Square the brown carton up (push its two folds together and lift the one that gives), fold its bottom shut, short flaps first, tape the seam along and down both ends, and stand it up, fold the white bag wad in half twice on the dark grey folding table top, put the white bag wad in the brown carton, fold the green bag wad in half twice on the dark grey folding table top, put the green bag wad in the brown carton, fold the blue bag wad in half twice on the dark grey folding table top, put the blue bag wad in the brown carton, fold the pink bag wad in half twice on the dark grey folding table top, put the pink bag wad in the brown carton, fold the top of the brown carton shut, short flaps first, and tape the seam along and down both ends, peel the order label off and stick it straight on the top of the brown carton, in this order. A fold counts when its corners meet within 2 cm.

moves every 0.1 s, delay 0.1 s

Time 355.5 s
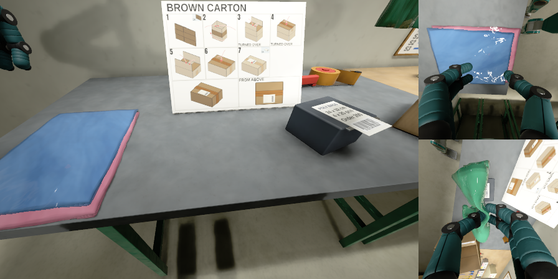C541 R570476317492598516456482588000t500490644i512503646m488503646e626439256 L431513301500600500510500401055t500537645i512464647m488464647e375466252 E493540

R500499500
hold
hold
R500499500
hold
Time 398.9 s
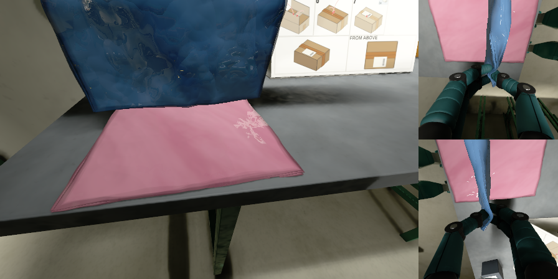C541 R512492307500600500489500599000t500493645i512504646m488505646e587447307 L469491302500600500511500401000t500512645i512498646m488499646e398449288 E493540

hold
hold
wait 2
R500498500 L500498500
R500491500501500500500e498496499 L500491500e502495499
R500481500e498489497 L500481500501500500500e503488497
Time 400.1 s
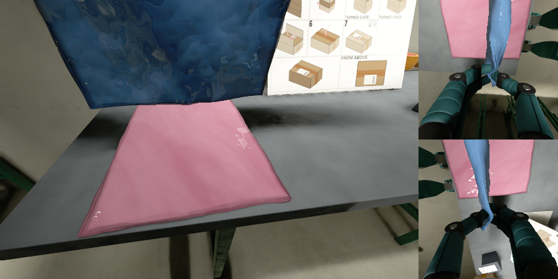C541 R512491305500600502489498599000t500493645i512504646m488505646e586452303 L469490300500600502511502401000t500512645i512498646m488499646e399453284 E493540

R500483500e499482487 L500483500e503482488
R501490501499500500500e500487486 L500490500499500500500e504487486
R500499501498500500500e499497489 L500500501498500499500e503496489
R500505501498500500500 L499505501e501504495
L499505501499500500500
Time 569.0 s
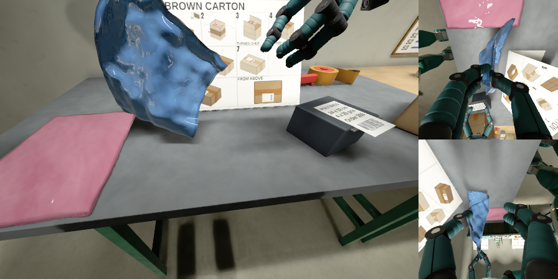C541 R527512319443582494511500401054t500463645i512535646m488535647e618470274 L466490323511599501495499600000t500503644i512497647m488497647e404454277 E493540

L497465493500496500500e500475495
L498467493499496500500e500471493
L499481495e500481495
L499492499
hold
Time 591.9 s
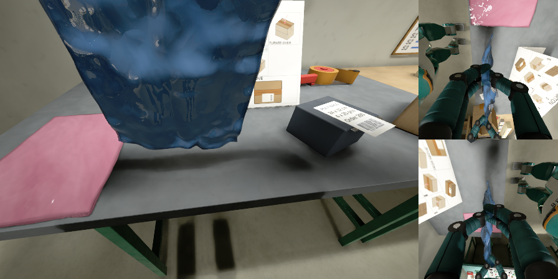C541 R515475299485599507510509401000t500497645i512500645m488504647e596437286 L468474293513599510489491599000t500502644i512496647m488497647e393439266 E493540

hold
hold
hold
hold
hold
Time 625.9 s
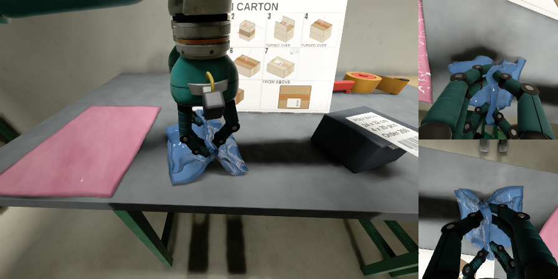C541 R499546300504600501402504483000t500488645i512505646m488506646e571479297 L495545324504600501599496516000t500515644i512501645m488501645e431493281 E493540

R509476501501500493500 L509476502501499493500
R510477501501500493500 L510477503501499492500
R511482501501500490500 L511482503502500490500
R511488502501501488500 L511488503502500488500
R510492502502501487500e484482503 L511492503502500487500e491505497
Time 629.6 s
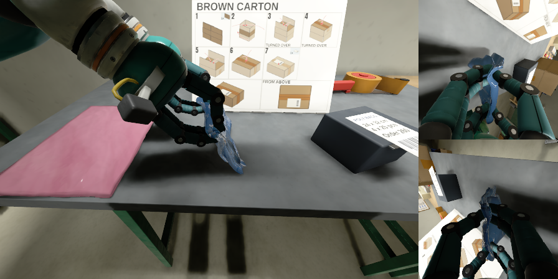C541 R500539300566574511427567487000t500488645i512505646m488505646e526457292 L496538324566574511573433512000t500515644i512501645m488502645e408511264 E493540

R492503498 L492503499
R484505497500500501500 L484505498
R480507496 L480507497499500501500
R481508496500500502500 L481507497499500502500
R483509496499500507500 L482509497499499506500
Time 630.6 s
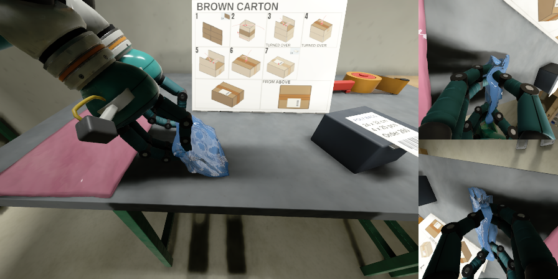C541 R485548297548587508414548485000t500488645i512505646m488505646e524462291 L481547322547588508587452514000t500515644i512501645m488501645e403508263 E493540

R492508498498500514500 L492508499497500514500
R494507498498500511500 L493507499498500511500
R494506499498500509500 L494506499499500509500
R495504499499500507500t500524487m500482491 L495504499499499507500i500516491
Rt500517491i500490494m500490494 L498502500499500504500t500485493i500507495m500507495
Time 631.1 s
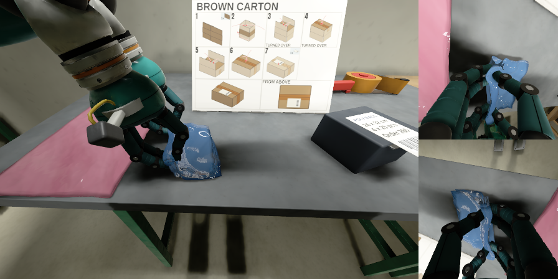C541 R480552297527596504405528484000t500489645i512505646m488505646e532463295 L477551321528596505595472516000t500515644i512501645m488501645e406504267 E493540

Rt500501498i500505499m500505499 Lt500498499i500490500m500490500
Rt500490501i500516501m500515501 L500500500t500507501i500480501m500481501
Rt500487501i500516501m500516501 Lt500510502i500478502m500478502
R500500500t500488502i500514501m500513501 Li500483502m500482502
Rt500495500i500506500m500506500 Lt500504501i500492501m500491501
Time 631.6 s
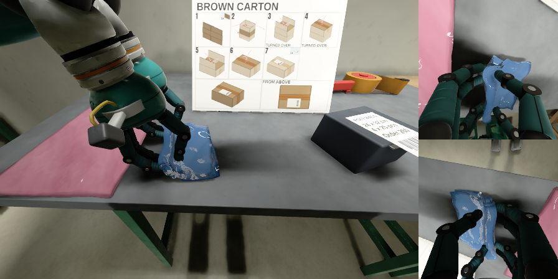C541 R480552296526597504405526484023t500479645i512519647m488519646e533463295 L476551321525597504595474516021t500521645i512482646m488483646e407503268 E493540

Rt500499500i500501500m500501500 Li500498500m500498500
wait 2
L500499500
hold
R500499500
hold
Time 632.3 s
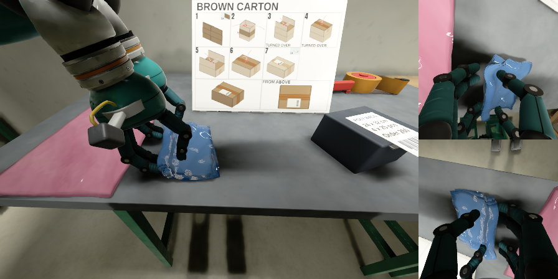C541 R480552296526597504405526484028t500477645i512522647m488522646e533463295 L476551321525597504595474516028t500523645i512478646m488478647e407503268 E493540

R500497500t500496500i500504500m500504500 L500497500t500504500i500496500m500496500
R498488499t500494500i500506500m500506500 L498487501t500506500i500494500m500494500
R496477499t500495500 L496475502t500505500
R495473499 L494471502
R496476498 L491471502
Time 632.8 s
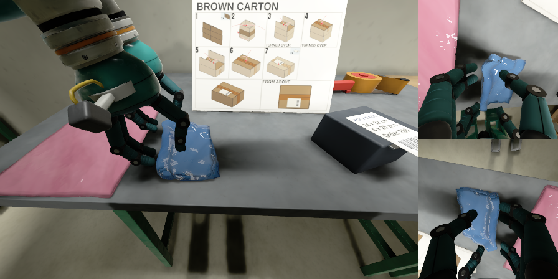C541 R479547296526597505405526484038t500472645i512527647m488527646e534460295 L475545321525597504595474516038t500528645i512473646m488473647e406501269 E493540

R498484499 L481470502500505501500e487480502
R500491500 L469468502501511501500
R501496500 L462468503501513501500
R501498500 L460469502501513502500
R501498500 L461469502501514502500
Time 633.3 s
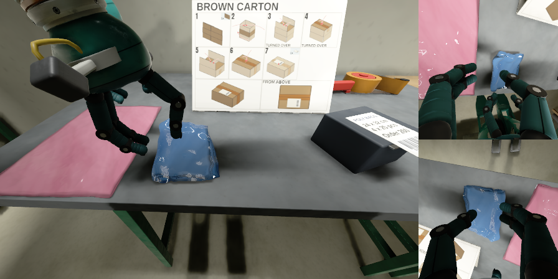C541 R479539296526596504405526484040t500471645i512528647m488528646e534455295 L461527323524597503597476501040t500529645i512472646m488472647e398491269 E493540

R500498501500500501500 L463471501501514502500t500504500i500496500m500496500
R498499506499500503500e503497501 L469478498501514502500t500508500i500492500m500492500
R496500511499500504500 L477485495501515502500
R495500513499500505500 L486492495501517502500
R495500513499500505500 L493495497502518502500e495488499
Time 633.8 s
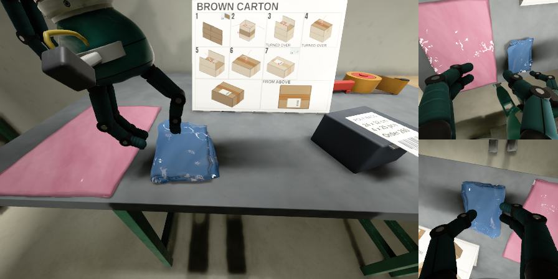C541 R478538299522598504404522484040t500471645i512528647m488528646e536455296 L444515322521598499594480473053t500536645i512465646m488465647e390482266 E493540

R495500514499500505500 L495498497502518502500e495485499
R495500514499500505500 L495498496502517503500e497488499
R495500513499500505500 L496498496502517502500
R495500512500500505500 L496498496501518502500
R497500508500500503500 L496499496501518502500
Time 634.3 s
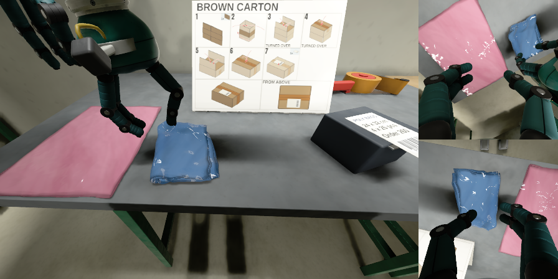C541 R475538306512599502402512483040t500471645i512528647m488528646e538457296 L441514320516599497581485443055t500537645i512464646m488464647e388476265 E493540

L496498495502518503500e496491499
L496499495502518503500e494487497
L496499495502518502500e495490497
L496499495502517502500
L496500494502517502500
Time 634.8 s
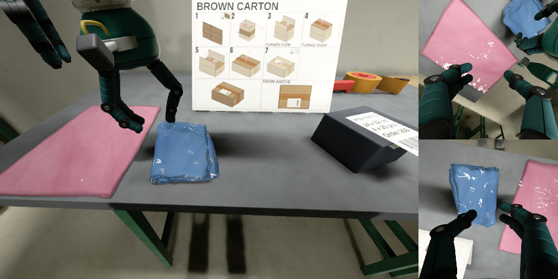C541 R474538307511599502402511483040t500471645i512528647m488528646e539457297 L439513317510599496557491419055t500537645i512464646m488464647e386472264 E493540

L496499494502518502500
L496499494501518502500
L497499494501518502500
L497500494502518502500
L496499494502518502500
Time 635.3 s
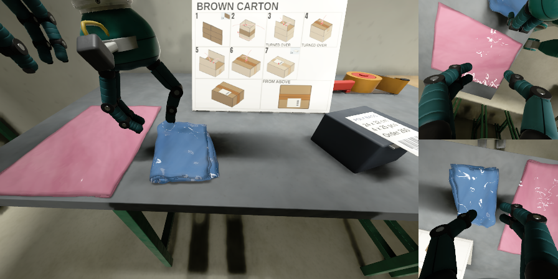C541 R474538307511599502402511483040t500471645i512528647m488528646e539457297 L437513314505600497527496404055t500537645i512464646m488464647e384471263 E493540

L496499495502517503500
L496499495502517503500
L497500495501517502500
L498500496501511501500
hold
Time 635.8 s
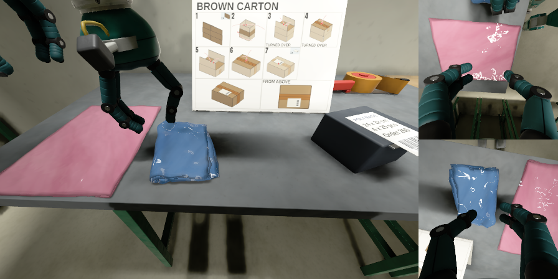C541 R474538307511599502402511483040t500471645i512528647m488528646e539457297 L435512311500600500496500400055t500537645i512464646m488464647e382470261 E493540

hold
hold
R508501497499501506500 L513506503499501495500t500495500i500505500m500505500
R516502494498502512500 L525512506498503490500
R521502492498502514500 L531514507498505489500t500495500i500505500m500505500
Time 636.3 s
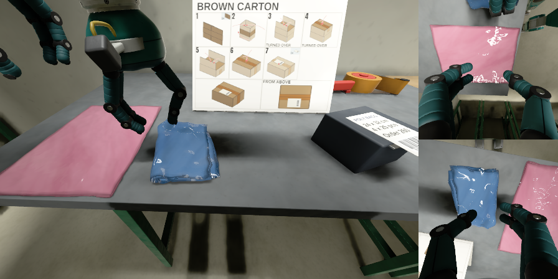C541 R476538306505600501401505484040t500471645i512528647m488528646e543457298 L438514312505600499493500400051t500535645i512466646m488466647e383471261 E493540

R521501492498502514500 L531513507499505489500t500495500i500505500m500505500
R519501492498502514500 L529514506499504488500t500495500i500505500m500505500
R519502491498502514500e545504498 L529515506498504488500t500495500i500505500m500505500
R519503491498502513500 L530514507499504488500t500495500i500505500m500505500
R520503492498502513500 L530514507499505489500t500495500i500505500m500505500
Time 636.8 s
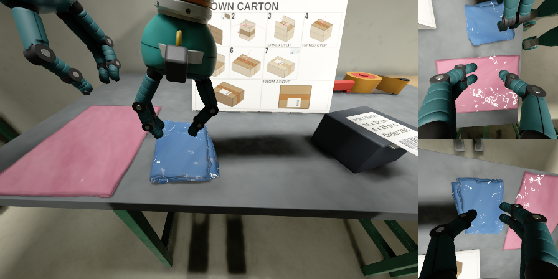C541 R486539302478598498403478488040t500471645i512528647m488528646e568459299 L455522315526596494484498401036t500527645i512473646m488473647e389480265 E493540

R518505493497502514500 L530515506499505489500t500495500i500505500m500505500
R516506494498502513500 L530515506499504488500t500495500i500505500m500505500
R511507496499501508500 L529516505498504488500t500495500i500505500m500505500
R507507497 L528516504498504489500t500495500i500505500m500505500
R505508499 L526518502t500495500i500505500m500505500
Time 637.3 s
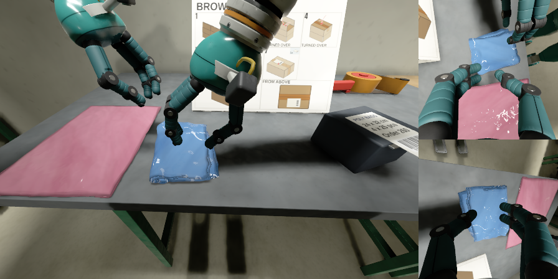C541 R493542298459591497409459492040t500471645i512528647m488528646e588464294 L472529318545589488476499403022t500520645i512481646m488481647e397490269 E493540

R504509499 L525520499500501498500t500495500i500505500m500505500
R504510500 L524522497t500495500i500505500m500505500
R503511500 L523523496501500500500t500495500i500505500m500505500
R503511500 L522523495t500495500i500505500m500505500e511510502
R502510499 L521521495t500495500i500505500m500505500e511508502
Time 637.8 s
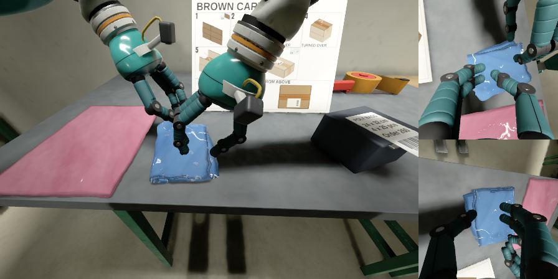C541 R496547298459591496409459492040t500471645i512528647m488528646e590467293 L485541317548587487474500403007t500512645i512488647m488488647e405498270 E493540

R502506500 L513513497t500495500i500505500m500505500
L504504499t500495500i500505500m500506500
Lt500499500i500501500m500501500
Lt500493497i500506498m500506498
R500501500 L500502500t500485492i500512494m500512494
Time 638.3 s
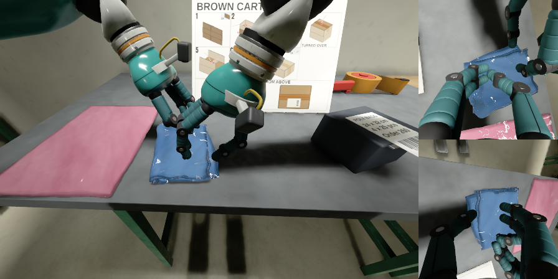C541 R496549298459591496409459492040t500471645i512528647m488528646e590469293 L490545316548587487474500403000t500506645i512493647m488494647e408500271 E493540

R500507500 L500511500t500477486i500519490m500519490
R500513500 L500520500t500484491i500513494m500514493
R500514500 L500519500t500491496i500507497m500508497
R500511500 L500513500t500492496m500507497
R500506500 Lt500483489i500514492m500515492
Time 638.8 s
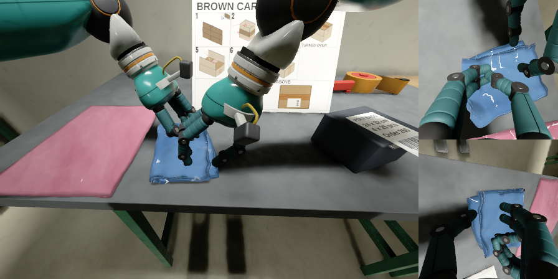C541 R496554298459591496409459492039t500472645i512528647m488528646e590472293 L490552316548587487474500403000t500502644i512497645m488497646e409503270 E493540

Lt500479486i500517491m500517490
Rt500497501
Rt500496501 Lm500516491
Rt500495502 L500501500t500481488
Rt500494502
hold
Rt500493502
R500504500t500493502 L500501500
R500505500t500492502 L499501501
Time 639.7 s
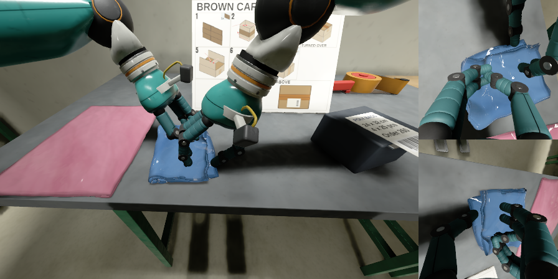C541 R496554298460591497409460492037t500473645i512528647m488528646e589472293 L490553316548587487474500403000t500500642i512498645m488498645e409504270 E493540

L499501502
Rt500491502 L498501503
L498501504
Rt500490502 L497501505
L497501504
Rt500490502 L498501504
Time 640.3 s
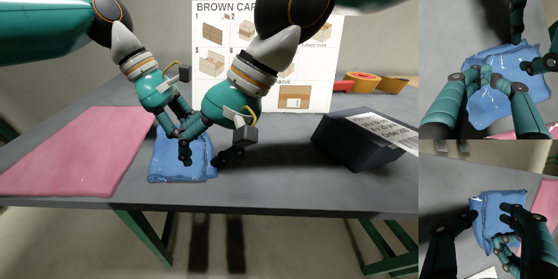C541 R496554298460591497409460492038t500473645i512528647m488528646e589472293 L489554317548587487474500403000t500500642i512498645m488499644e410503270 E493540

Rt500489503
hold
hold
Rt500489502
R501504500 L500498501
R502501500t500488502 L500492501
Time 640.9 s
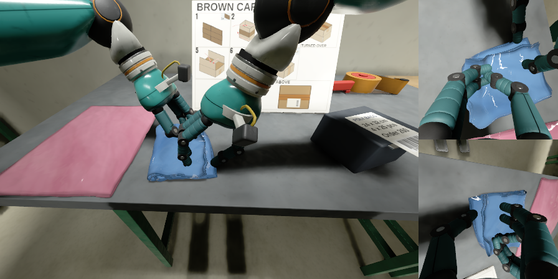C541 R496554298460591497409460492039t500472645i512528647m488528646e589472294 L489554317548587487474500403000t500500642i512498645m488499644e410503270 E493540

R503498499 L499487502
R503496498 L499485502
R503496497500503501500e504495499 L498486502
R503497495500508502500t500498500e508497497 L495486505
R504498493500513503500t500503499e511503495 L493486509
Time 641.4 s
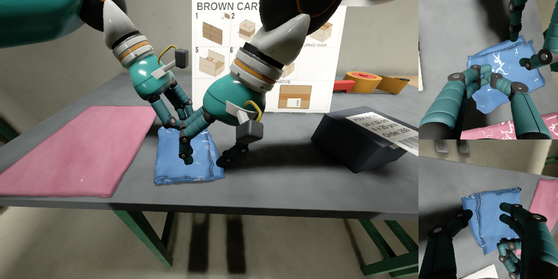C541 R497552297459591497409459493049t500462647i512528647m488528646e591470293 L488547318548587487474500403000t500500642i512498645m488499645e409500271 E493540

R504499491500515504500t500508499e513507493 L492486510t500486492i500512494m500512494
R504500490500515504500t500508499 L491488509t500492495i500507497m500507497
R504500491501514504500t500506499 L491487510t500498498i500502499m500502499
R504501491500514503500 L492490508t500503501i500498501m500498501
R504500491500515503500
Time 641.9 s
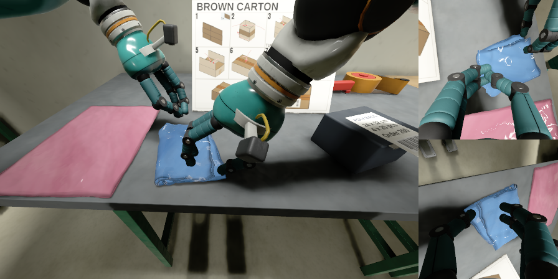C541 R499551294455589508412454514042t500469646i512528647m488528646e597475289 L484540322548587488474500403000t500501643i512497645m488498645e408496273 E493540

R503499493501512503500 Lt500502500
R501500496500506502500 Li500499500m500499500
hold
hold
R500501500500500500500
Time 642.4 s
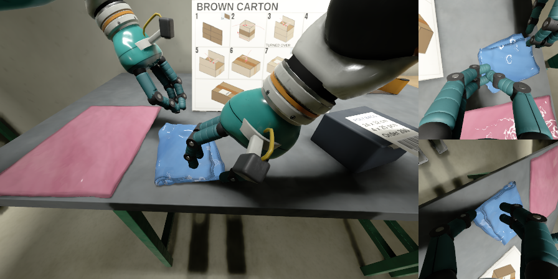C541 R500551291453587517419450530040t500470646i512528647m488528646e600480287 L483539324548587487474500403000t500504643i512496646m488496646e408495273 E493540

hold
hold
R500501498
R499502497
R499503497
R499503497t500504500i500496500m500496500
